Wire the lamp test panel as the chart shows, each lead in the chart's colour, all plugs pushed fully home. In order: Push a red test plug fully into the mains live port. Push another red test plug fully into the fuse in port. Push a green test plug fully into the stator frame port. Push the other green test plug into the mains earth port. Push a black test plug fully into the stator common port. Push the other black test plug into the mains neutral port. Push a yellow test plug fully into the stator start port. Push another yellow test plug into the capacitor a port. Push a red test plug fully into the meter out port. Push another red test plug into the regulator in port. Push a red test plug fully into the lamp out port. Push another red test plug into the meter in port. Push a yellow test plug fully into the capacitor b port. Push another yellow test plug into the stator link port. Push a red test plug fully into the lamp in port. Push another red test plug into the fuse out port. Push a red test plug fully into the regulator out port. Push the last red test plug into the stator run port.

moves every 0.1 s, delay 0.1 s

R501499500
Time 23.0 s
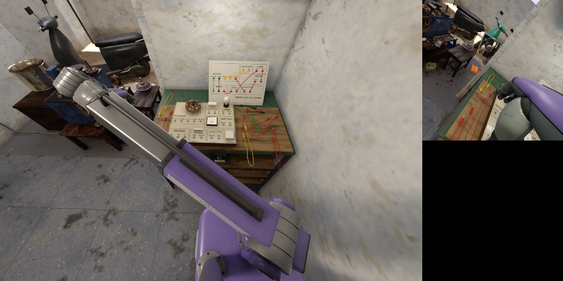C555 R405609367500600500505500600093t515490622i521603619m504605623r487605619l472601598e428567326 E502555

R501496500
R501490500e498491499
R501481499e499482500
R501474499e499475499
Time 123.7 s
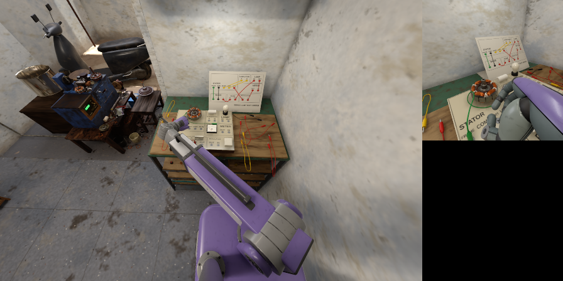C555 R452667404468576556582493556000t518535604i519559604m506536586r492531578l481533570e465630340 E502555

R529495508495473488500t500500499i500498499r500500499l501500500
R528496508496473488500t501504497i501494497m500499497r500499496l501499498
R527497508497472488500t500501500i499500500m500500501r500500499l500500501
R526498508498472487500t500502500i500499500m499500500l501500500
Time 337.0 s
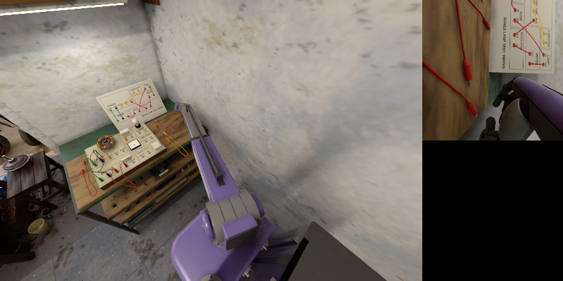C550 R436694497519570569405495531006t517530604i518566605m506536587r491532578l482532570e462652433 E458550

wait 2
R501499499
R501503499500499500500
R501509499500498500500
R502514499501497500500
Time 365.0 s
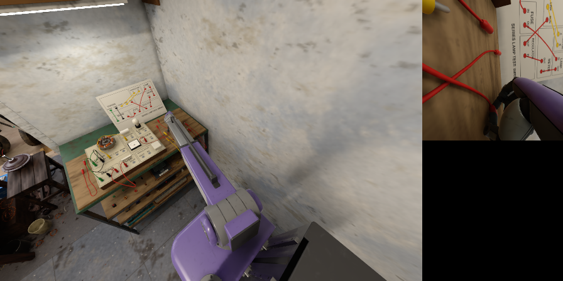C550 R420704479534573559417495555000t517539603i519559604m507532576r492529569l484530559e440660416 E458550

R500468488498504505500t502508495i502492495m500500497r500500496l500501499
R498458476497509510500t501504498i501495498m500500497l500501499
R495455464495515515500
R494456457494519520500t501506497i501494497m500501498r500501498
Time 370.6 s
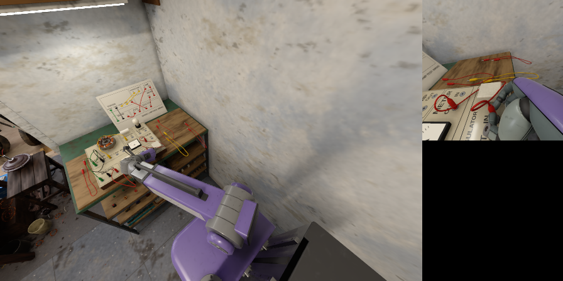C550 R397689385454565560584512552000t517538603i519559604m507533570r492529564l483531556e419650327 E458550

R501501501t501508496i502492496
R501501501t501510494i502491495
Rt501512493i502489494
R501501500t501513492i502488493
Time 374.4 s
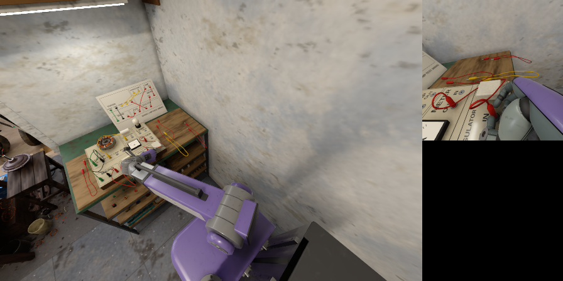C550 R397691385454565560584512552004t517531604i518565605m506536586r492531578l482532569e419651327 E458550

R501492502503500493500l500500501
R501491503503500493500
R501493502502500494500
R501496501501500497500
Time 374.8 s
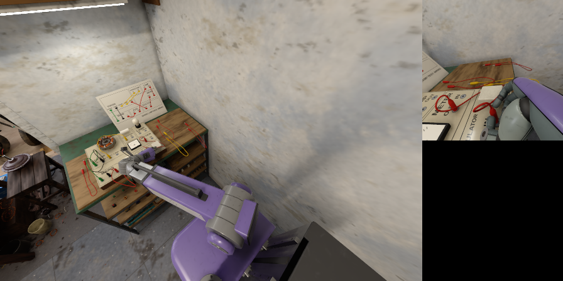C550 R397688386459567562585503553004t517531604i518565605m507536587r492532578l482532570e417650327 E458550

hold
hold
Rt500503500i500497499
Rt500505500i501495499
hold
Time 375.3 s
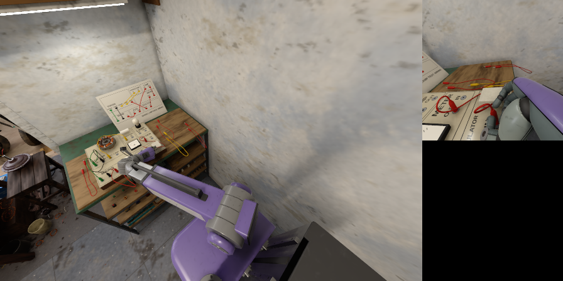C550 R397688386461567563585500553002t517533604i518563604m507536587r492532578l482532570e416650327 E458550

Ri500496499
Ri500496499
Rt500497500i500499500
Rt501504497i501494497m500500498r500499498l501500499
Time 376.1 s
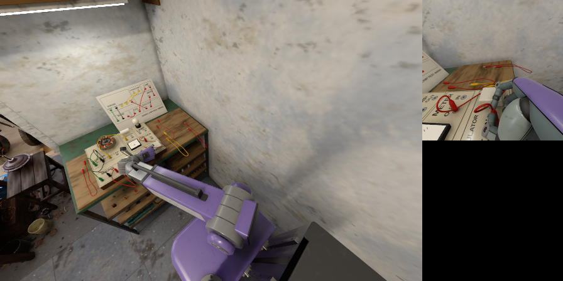C550 R397688386461567563585500553000t518536604i523554601m507534583r492531575l483531567e416650327 E458550

Rt502519488i501486490m500499496r500499496l501499496
Rm500499496r500499496l501499496
Rt502519487i503485489m500499496r500499496l500499496
Rm500499496r500499496
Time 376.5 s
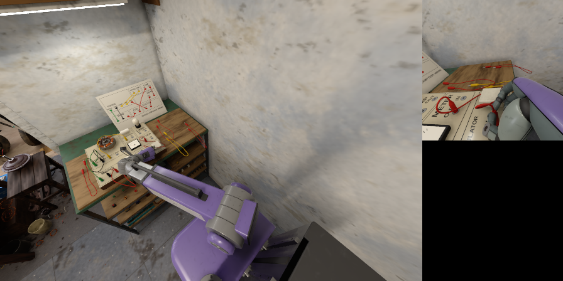C550 R397687386461567563585500553000t518537604i520555602m507533578r492529571l484530561e416650327 E458550

Rm500499496r500499496l500500498
R501501500m500499496r500499496l500501498
R501503500
Rm500500497r500500497l500501499
R501504500
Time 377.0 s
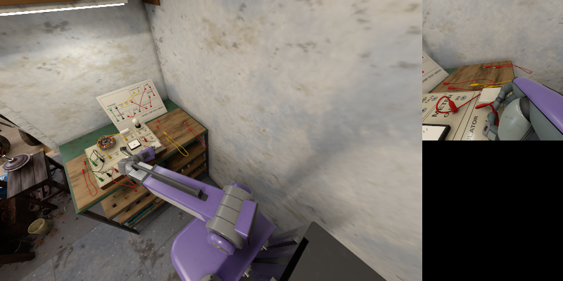C550 R397688386461567563585500553000t518537604i520555602m507531572r492528566l483531557e416650327 E458550

R501504500
R501505499m500501499r500501498
R501505499
R501505500
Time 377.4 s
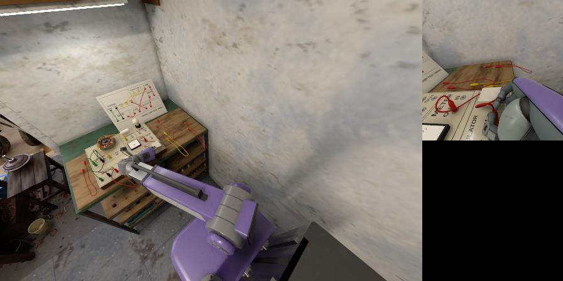C550 R397688386461567563585500553000t519538604i520555602m507532571r492528565l483531557e416651327 E458550

R501506500
R501507499
R501508499
R501509499
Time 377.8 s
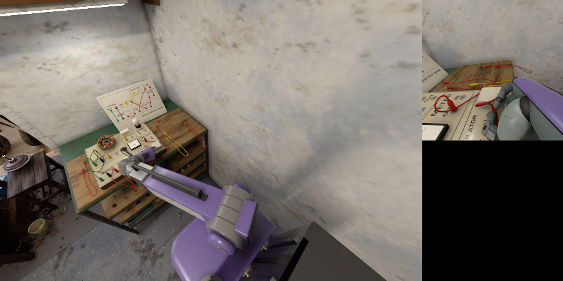C550 R397688386461567563585500553000t520537604i520555602m507532570r492529564l483531557e416651327 E458550

R501510499
hold
R500510499
hold
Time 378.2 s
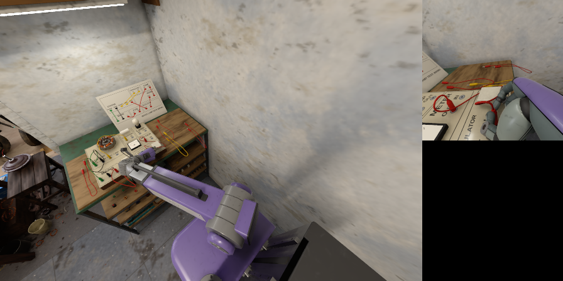C550 R393689385461567563585500553000t521537604i520555601m507532570r492529564l483531557e412652326 E458550

hold
R500509500
R500509501
R499509502
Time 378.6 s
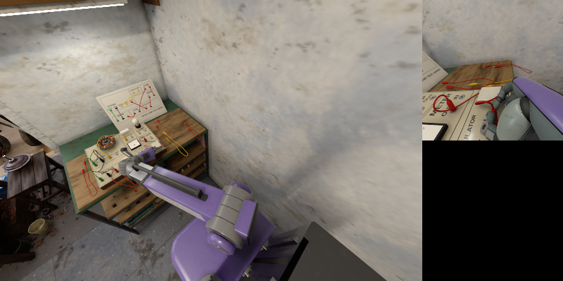C550 R393689385461567563585500553000t522537603i520555601m507532570r492529564l483531557e412652326 E458550

R499509502
hold
R500509501
R500509500
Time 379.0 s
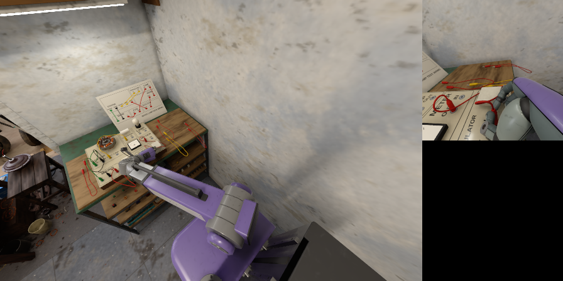C550 R393689386461567563585500553000t522537603i520555601m507532570r492529564l483531557e412652327 E458550

hold
hold
R500504500
R500500500
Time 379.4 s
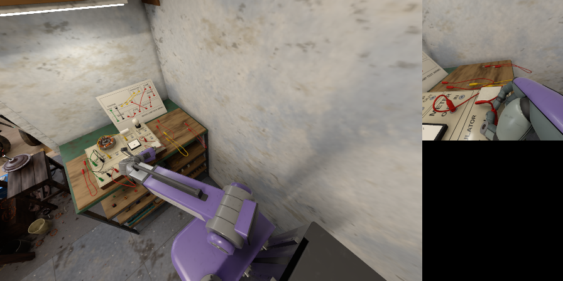C550 R393689385461567563585500553000t522537603i520555601m507532570r492529564l483531557e412652326 E458550

R500498500
R500498500t500518488
R501498500t500513493i502490494m500500504r499500502l501500503
Rt499502497i500500499m500502509r499501507l500500504
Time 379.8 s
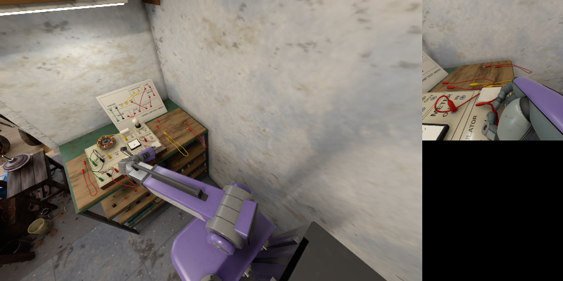C550 R397688386461567563585500553000t520538604i520555602m507532570r492529564l483531557e416650327 E458550

Rt498495501i498508502m500503514r499500509l499501512
Rt498494499i499509502r499502510l500500507
Rt498493500i499509503m499502507l500500504
Rt499496500i499504501r500501503l500501502
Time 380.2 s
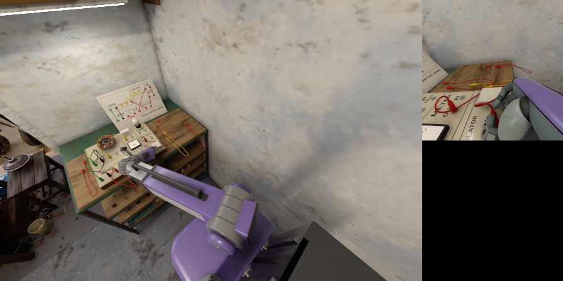C550 R397688386461567563585500553000t518534604i518562604m507535583r491530574l482531566e416650327 E458550

Rt500499500i500501500m500501502r500501502l500501505
Rt500499500i499500500
R502498499
R504496496
R507492491r500500499
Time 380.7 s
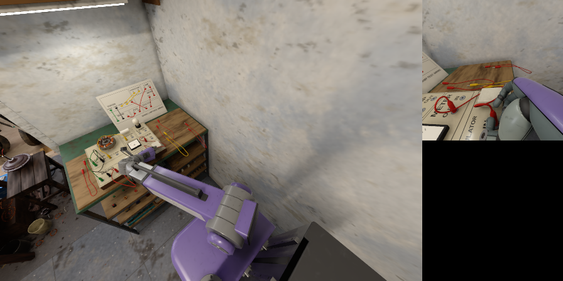C550 R397688386461567563585500553006t517529604i518566605m507536586r491532579l482532570e417650327 E458550

R510488485
R512485477
R513486473
R509491481
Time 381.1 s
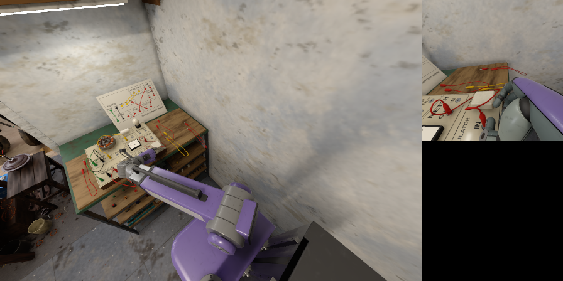C550 R401683378461567563585500553007t517529604i518566605m507536586r491532579l482532570e420647321 E458550

hold
hold
R501500501
hold
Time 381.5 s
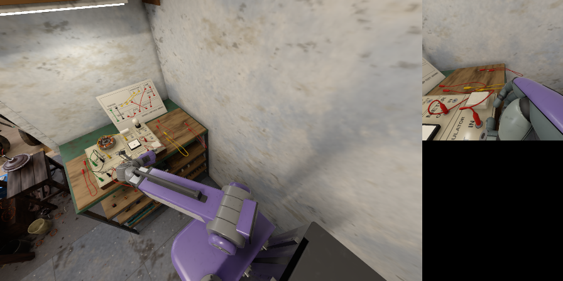C550 R403681375461567563585500553007t517529604i518566605m507536587r491532579l482532570e423645317 E458550

R498503507
R492509519
R488513525t500501500i500499500
R489513522t501504499i501496499m500500499r500499497l500500499
R493510515t500501500i500499500m499500500r500500499l500500501
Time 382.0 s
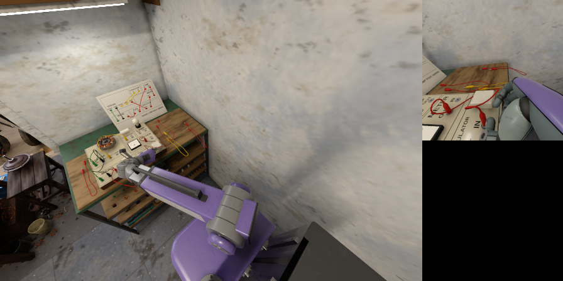C550 R400685381461567563585500553006t517529604i518566605m507536587r491532579l482532570e419648322 E458550

R496506509t500501500
R498503504m500500501
Rl500501501
hold
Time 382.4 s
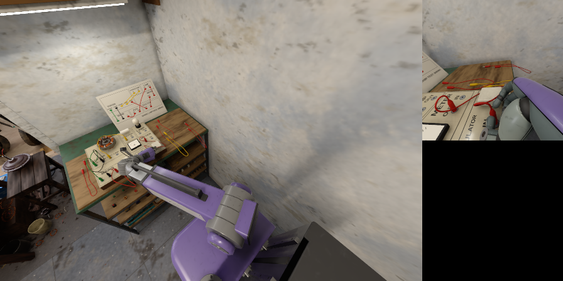C550 R397688385461567563585500553004t517531604i518564605m506536586r491532579l482532570e416650326 E458550

hold
R501499501
hold
R501499501
R501499501t500502500i500498499
Rt500505500i501495499
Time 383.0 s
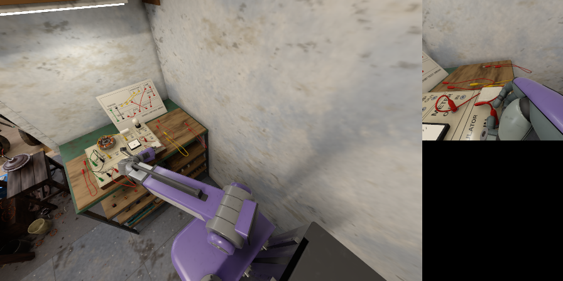C550 R397688386461567563585500553004t517531604i518564605m506536587r491532579l482532571e416651326 E458550

hold
Ri501495499
Ri500495499
Rt500498500i500498500
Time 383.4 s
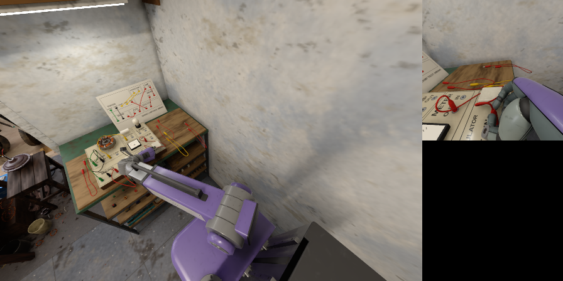C550 R397688386461567563585500553000t517536604i519559604m506536587r491532579l482532571e416650327 E458550

Rt501503497i501496497m500500498r500499498l501500499
Rt501510494i502491494m500498496r500499496l501499496
Rt502515491i503487490m500498496l502499496
Ri503487491m500498496r500499496l502499496
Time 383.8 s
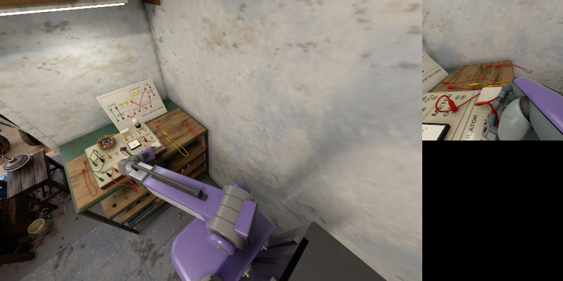C550 R397688386461567563585500553000t518536603i519557603m506536585r491531577l482532569e416650327 E458550

Rt501517489i503485490m500498496r500499496l502500496
Rt501518489m500498496r500499496l501499496
Rt501518488m500499496r500499496l501499496
Rt501519487i504484489m500499496r500499496l500499496
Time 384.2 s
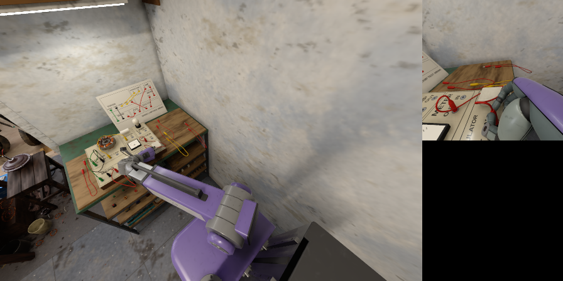C550 R397688386461567563585500553000t519537604i519556603m507533580r491530573l484531563e416650327 E458550

Rm500499496r500499496
R502502501m500499496r500499496l500500498
Rt501519486i504485489m500499496r500499496l500501498
R501504500
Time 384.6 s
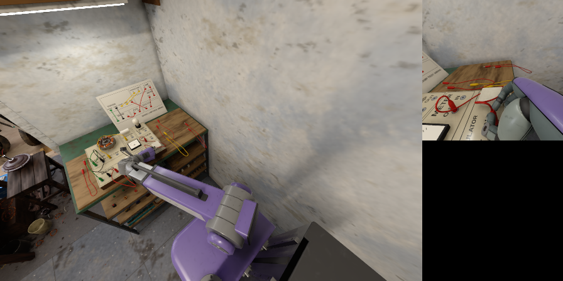C550 R397688386461567563585500553000t519537605i519556603m507532575r492529569l483530559e416650327 E458550

R501504500m500500497r500500496
R501505500
hold
R500505501t498518486i503486490m500501498r500500497l501500500
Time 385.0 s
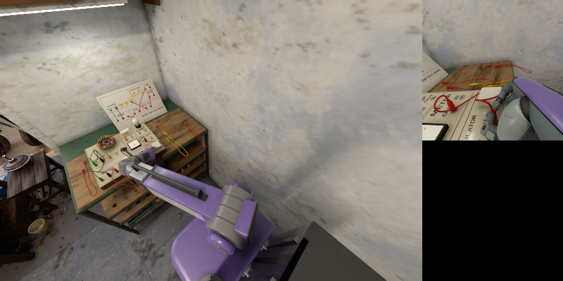C550 R397688386461567563585500553000t521537605i519555602m507532572r492528566l483531557e416651327 E458550

R500506501
R500506500
R500507500
R500506500
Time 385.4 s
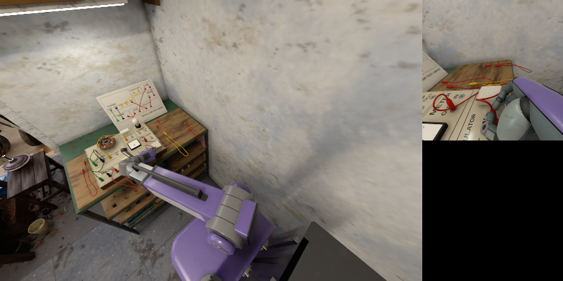C550 R397689386461567563585500553000t521537604i520555602m507532570r492528564l483531556e416652327 E458550

R500506500
R500507500
R500508500t499518487i503485489
hold
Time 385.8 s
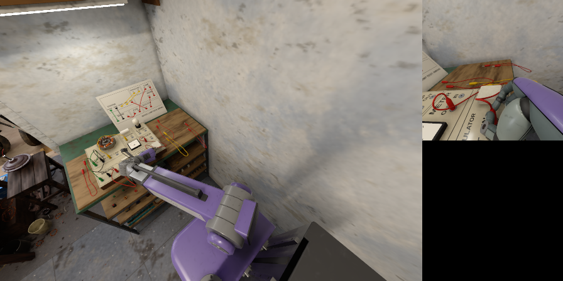C550 R397690386461567563585500553000t522537604i520556602m507532570r492528564l483531556e416652327 E458550

R500507501
hold
hold
R500503500
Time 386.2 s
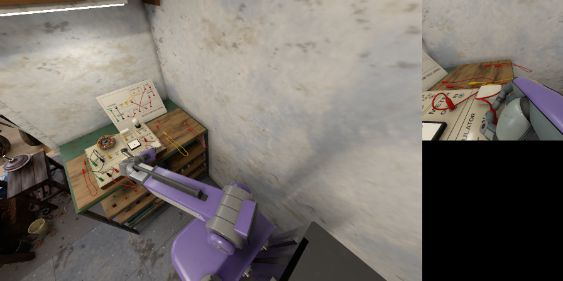C550 R393690385461567563585500553000t523537604i520556602m507532570r492528564l483531556e412653326 E458550

R500500500
R500498501
R500496500t499514492i503488492
Rt500505497i501496497r500500499
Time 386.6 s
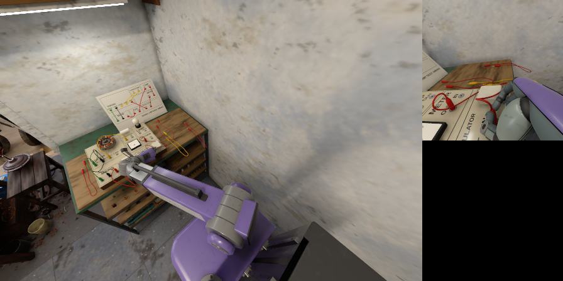C550 R397689386461567563585500553000t522537604i520556602m507532570r492528564l483531556e416652326 E458550

Rt501500500i500500499r499500500l501500500
R501498500t501499500i500501500r499500500l499500500
Rt501499500r500500499l499500500
Rt501498500i500501500r500500499l500500501
